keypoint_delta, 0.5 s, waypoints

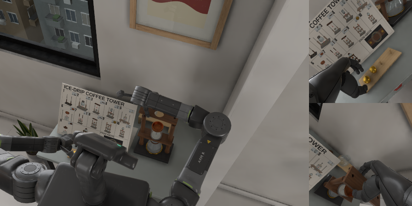R 66 958 764, 16 99 -5, 30 0 95, 52, tips 16 13 124, 24 81 125, 6 81 125, -10 43 56, -22 42 51. L -311 1239 690, 1 100 0, -46 0 -89, 40, tips 14 -19 124, 24 -74 126, 6 -74 125, -10 -41 66, -22 -39 59. Base. Camera 2037, 7 76 64, 100 -9 0

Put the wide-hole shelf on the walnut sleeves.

R497507500511499514501498486t501527495i499485498m499486497r500499500l500500500 L500500500498501495502501503t500500500i500500500m500500500r500500500l500500500 B500500500
